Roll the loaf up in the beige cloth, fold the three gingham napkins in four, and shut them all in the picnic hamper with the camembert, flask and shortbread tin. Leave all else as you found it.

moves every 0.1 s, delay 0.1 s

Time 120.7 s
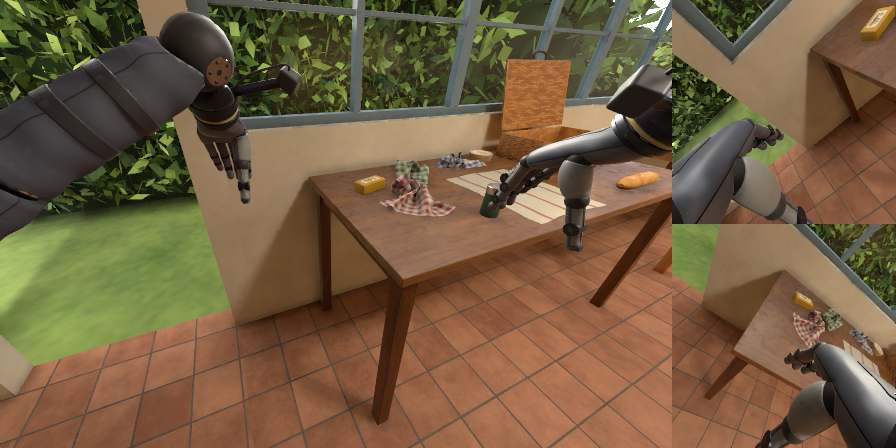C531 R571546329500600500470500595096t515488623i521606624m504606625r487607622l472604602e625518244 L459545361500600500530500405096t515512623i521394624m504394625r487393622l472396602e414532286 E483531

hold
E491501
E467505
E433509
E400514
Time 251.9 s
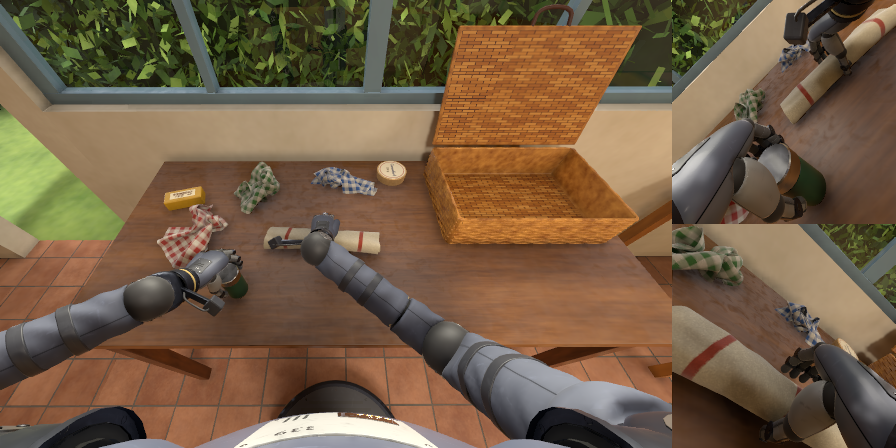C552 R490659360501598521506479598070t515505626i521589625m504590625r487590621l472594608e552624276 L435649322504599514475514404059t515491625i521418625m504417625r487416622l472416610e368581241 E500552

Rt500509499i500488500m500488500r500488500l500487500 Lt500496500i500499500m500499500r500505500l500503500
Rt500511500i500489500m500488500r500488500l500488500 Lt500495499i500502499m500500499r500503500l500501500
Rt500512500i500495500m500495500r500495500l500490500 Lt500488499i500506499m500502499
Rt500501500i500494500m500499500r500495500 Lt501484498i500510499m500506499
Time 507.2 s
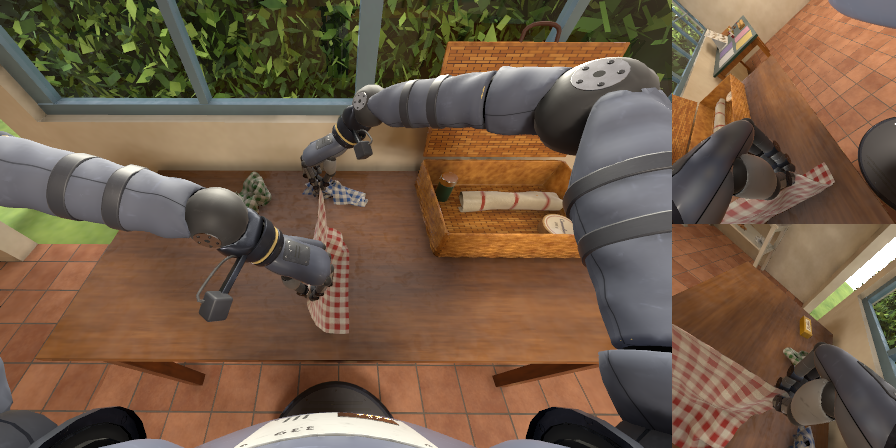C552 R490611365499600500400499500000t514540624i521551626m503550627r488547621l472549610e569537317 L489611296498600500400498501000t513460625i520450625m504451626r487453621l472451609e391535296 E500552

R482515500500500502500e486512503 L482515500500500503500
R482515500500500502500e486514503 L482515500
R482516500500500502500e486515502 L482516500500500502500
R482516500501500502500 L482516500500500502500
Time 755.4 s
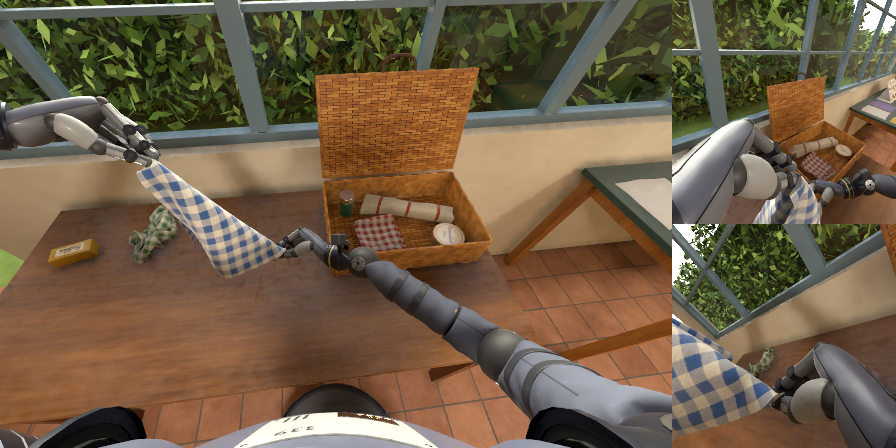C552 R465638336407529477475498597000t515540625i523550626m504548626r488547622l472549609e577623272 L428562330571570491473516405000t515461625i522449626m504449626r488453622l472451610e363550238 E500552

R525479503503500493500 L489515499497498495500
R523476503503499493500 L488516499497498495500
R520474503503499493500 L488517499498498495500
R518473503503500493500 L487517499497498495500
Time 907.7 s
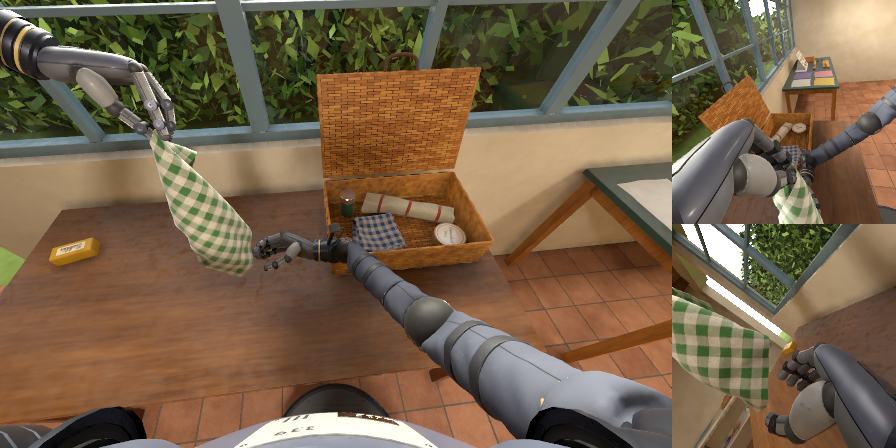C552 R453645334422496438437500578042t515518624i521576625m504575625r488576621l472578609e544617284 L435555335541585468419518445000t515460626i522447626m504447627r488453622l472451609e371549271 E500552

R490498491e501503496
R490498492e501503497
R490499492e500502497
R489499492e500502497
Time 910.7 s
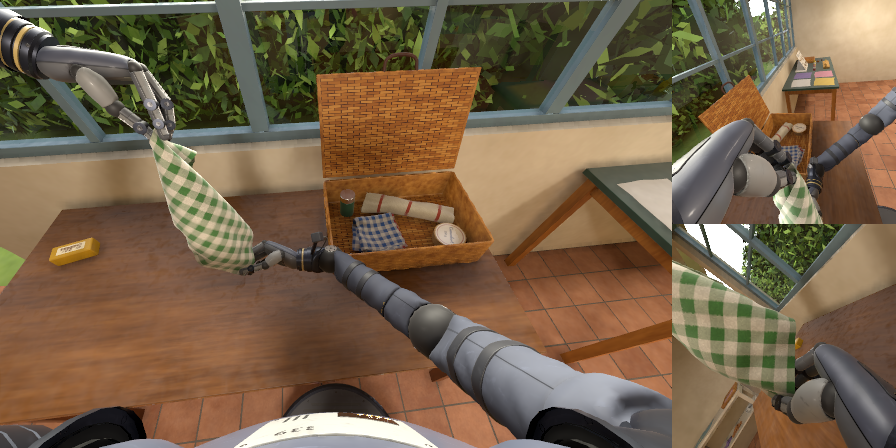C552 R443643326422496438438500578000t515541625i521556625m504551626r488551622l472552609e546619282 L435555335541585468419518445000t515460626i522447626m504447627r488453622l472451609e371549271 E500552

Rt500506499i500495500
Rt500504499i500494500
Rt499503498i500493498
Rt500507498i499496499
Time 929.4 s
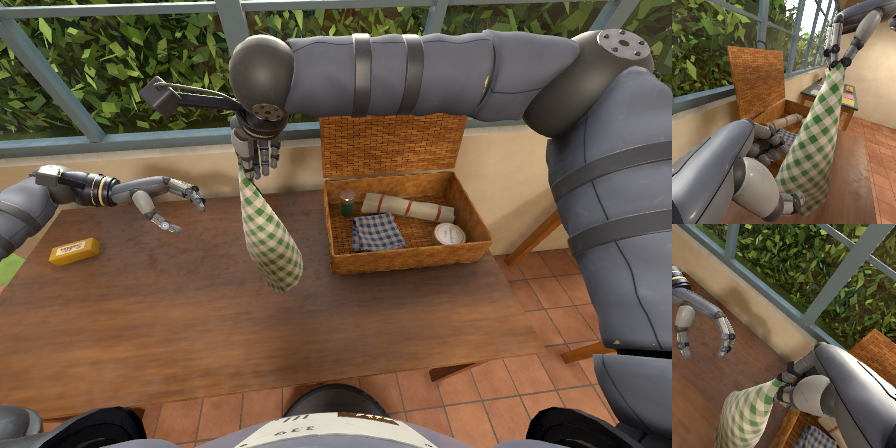C552 R463576338483598493463500593000t517547625i523557627m504545625r488547622l472549609e562530316 L423607338568562462439520423050t515486625i521421625m504421625r487420622l472419609e370576261 E500552

L515506503497497493500e516536499
L510508501496495493500e516536495
L505509499496494493500e517535491
L499511498496492493500e518534488
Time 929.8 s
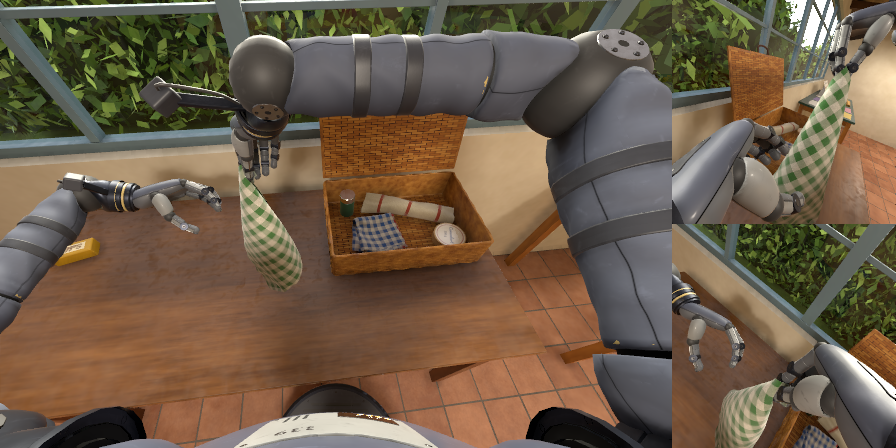C552 R463576338483598493463500593000t517547625i523557627m504545625r488547622l472549609e562530316 L430609339575554462444522420050t515486625i521421625m504421625r487420622l472419609e377591261 E500552

L494513496494491493500e519533484
L490516493493490494500e519531482
L486518491493489494500e519528479
L483519489493488495500e518524478
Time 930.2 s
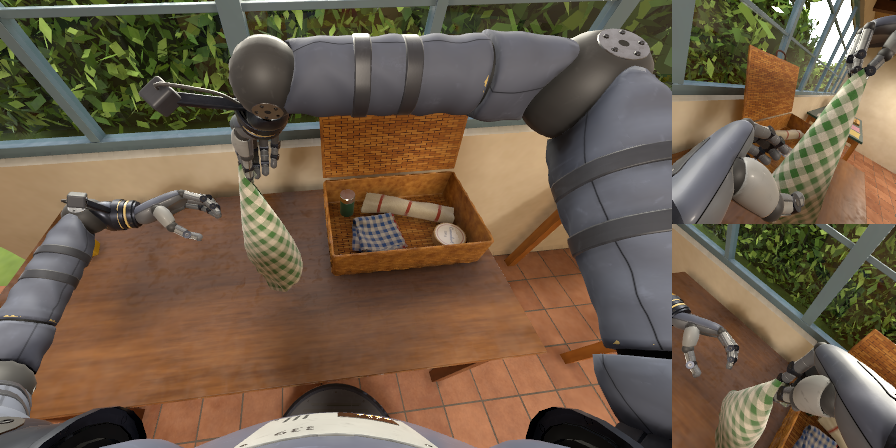C552 R463576338483598493463500593000t517547625i523557627m504545625r488547622l472549609e562530316 L428614338585543469457520412050t515486625i521421625m504421625r487420622l472419609e385605254 E500552

L481520488492488495500e517521477
L480520486492488495500e516519478
L480519485492489496500e515516479
L482518484492490497500e514513480
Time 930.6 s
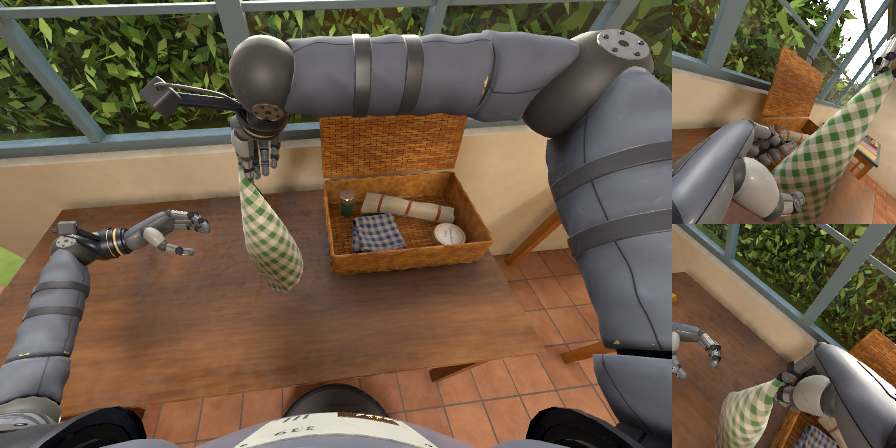C552 R463576338483598493463500593000t517547625i523557627m504545625r488547622l472549609e562530316 L420622333593533481476512404050t515486625i521421625m504421625r487420622l472419609e392615244 E500552

L484517485493491497500e512510483
L486514487495493498500e510507486
L489511489496495499500e507505489
L492508492496496499500e505504492
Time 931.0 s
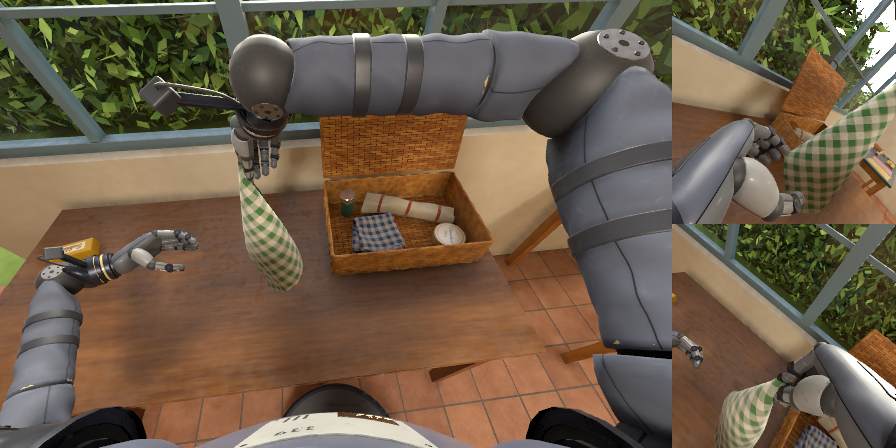C552 R463576338483598493463500593000t517547625i523557627m504545625r488547622l472549609e562530316 L413629327596527491490503401050t515486625i521421625m504421625r487420622l472419609e398619237 E500552

L496504495
hold
L500501500500500500500
L500500500
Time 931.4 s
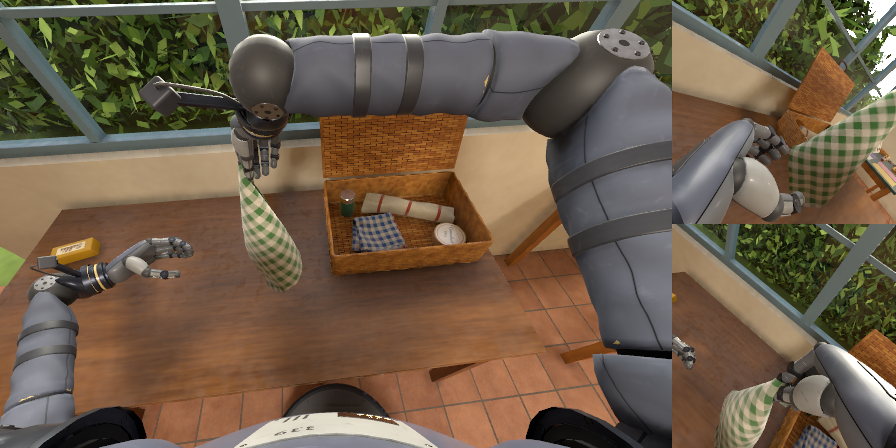C552 R463576338483598493463500593000t517547625i523557627m504545625r488547622l472549609e562530316 L410631325596526494494500400050t515486625i521421625m504421625r487420622l472419609e399620234 E500552

hold
hold
hold
R500500500500499500500
R500500499501497500500
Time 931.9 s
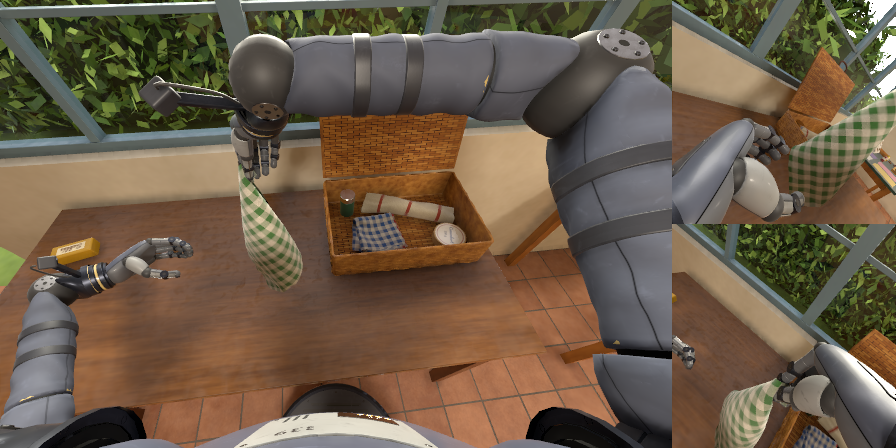C552 R463576338483598493463500593000t517547625i523557627m504545625r488547622l472549609e562530316 L410631325596526494494500400050t515486625i521421625m504421625r487420622l472419609e399620234 E500552

R500500499501493500500
R500500498501490499500
R500500498501487499500 L501500500
R500500498502485500500
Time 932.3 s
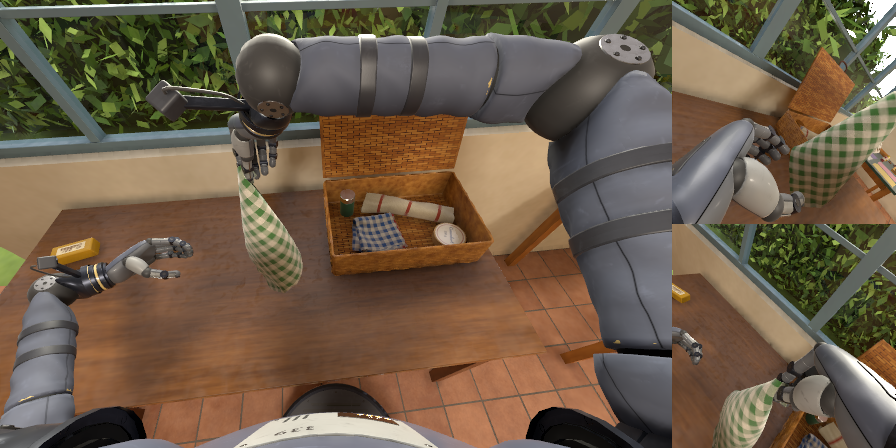C552 R463576337485599493452499588000t517547625i523557627m504545625r488547622l472549609e563531316 L410631325596526494494500400050t515486625i521421625m504421625r487420622l472419609e399620234 E500552

R499500498502484500500e509503500
R500500498502484500500
R500500498502485499500
R499500497501485499500
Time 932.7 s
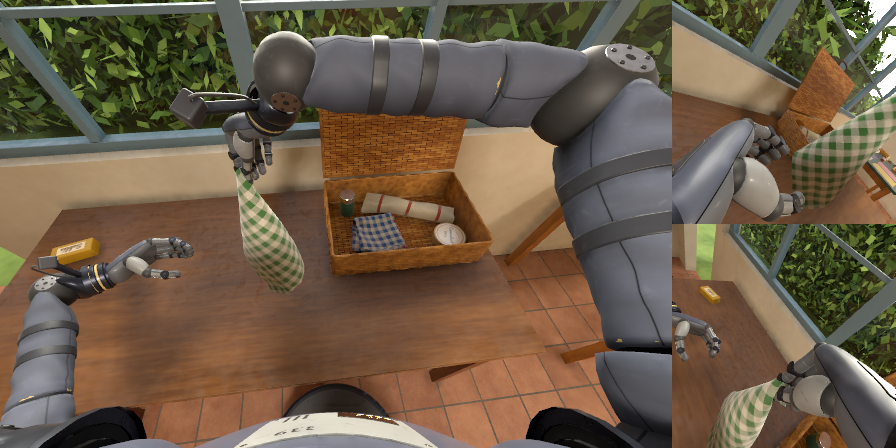C552 R462576336487599493433497574000t517547625i523557627m504546625r488547622l472549609e566533316 L410632325596526494494500400050t515486625i521421625m504421625r487420622l472419609e399620234 E500552

R499500497501485500500
R499500498502485500500
R500500498502484500500
R500500497501484500500
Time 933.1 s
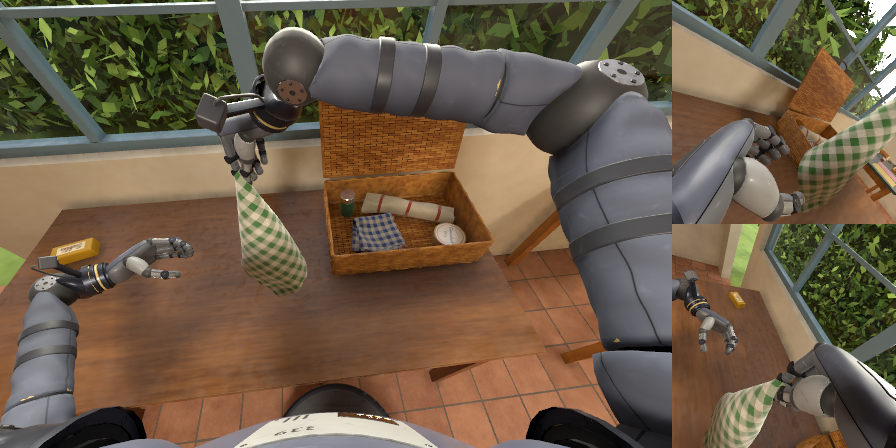C552 R462576335490599493418496557000t516548625i523557627m504546625r488547622l472549609e567536317 L410632325596526494494500400050t515486625i521421625m504421625r487420622l472419609e399620234 E500552

R500500497501485499500
R499500497502485499500
R499500497502484500500
R499500498502484500500
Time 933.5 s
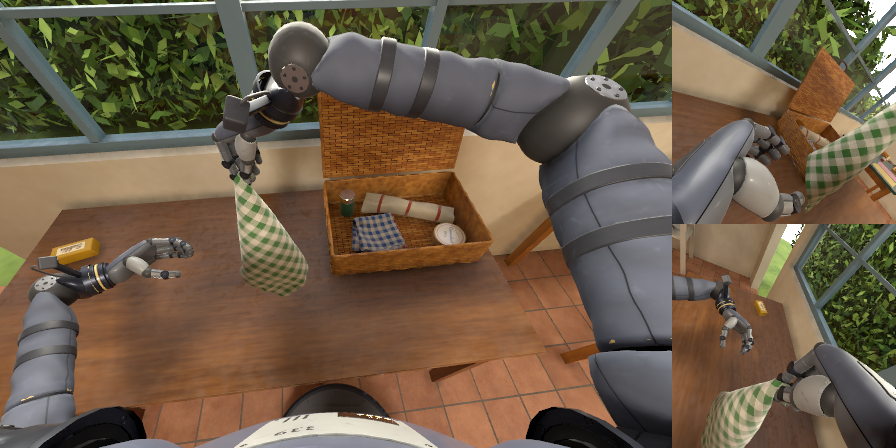C552 R462576334492599493408496539000t516548624i523557627m504546625r488547622l472549609e567540317 L410632325596526494494500400050t515486625i521421625m504421625r487420622l472419609e399620234 E500552

R500500498502485499500
R500500497501485499500
R499501497501485499500e493504501
R499500497502484500500
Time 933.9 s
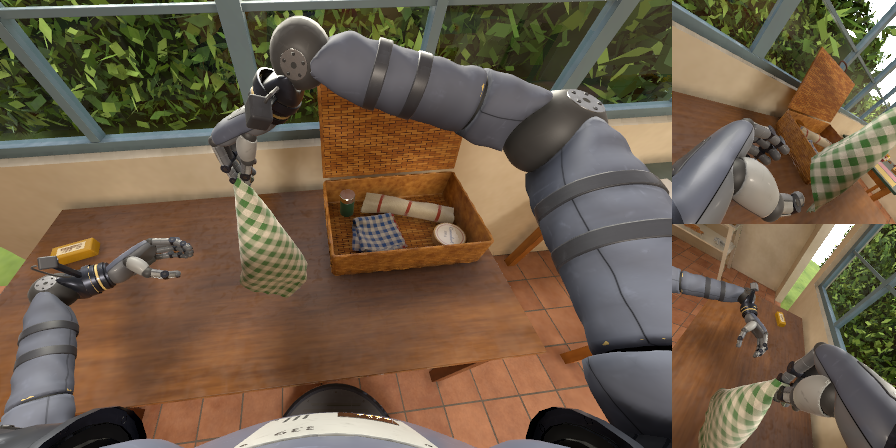C552 R462577333495600493401496514000t516548624i523557627m504546625r488547622l472549609e565544318 L410632325596526494494500400050t515486625i521421625m504421625r487420622l472419609e399620234 E500552

R499500497502484500500
R499500497502485499500
R499500497502485499500
R500500498501485499500
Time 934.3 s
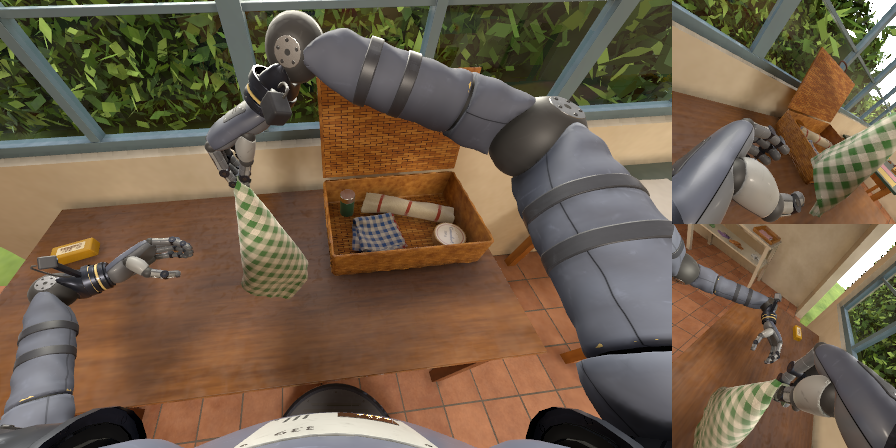C552 R461576332496600496400496494000t516548624i523557627m504546625r488547622l472549609e562546318 L410631325596526494494500400050t515486625i521421625m504421625r487420622l472419609e399620234 E500552

R500500498501485499500
R499500497502484500500
R499500497502484500500
R499500497502485499500
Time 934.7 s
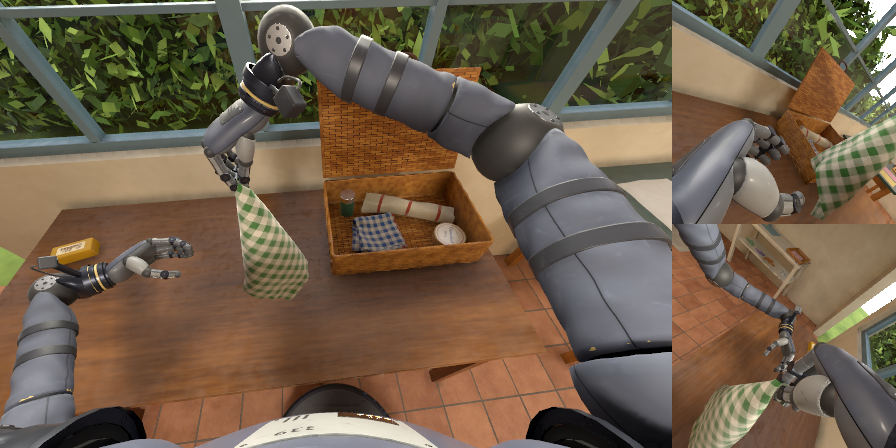C552 R461577331498600498405497468000t516548624i523557627m504546625r488547622l472549609e557548319 L410631325596526494494500400050t515486625i521421625m504421625r487420622l472419609e399620234 E500552

R500500497502486499500
R500500497501487499500e490498499
R500500498501492499500
R500500499501496500500
